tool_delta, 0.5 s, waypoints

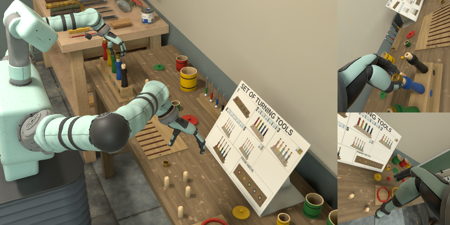R 53 881 1053, 0 100 0, 97 0 -26, 81, tips 13 -10 103, 18 89 104, 3 90 105. L -233 965 1799, 8 100 0, -97 8 23, 16, tips 13 -23 104, 20 -51 105, 6 -52 105. Base. Camera 1146, 0 58 81, 100 0 0

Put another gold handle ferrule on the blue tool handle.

R500500500500500500500t500500500 L500501512500500500485t501489497i499505498m499505498 B500500500
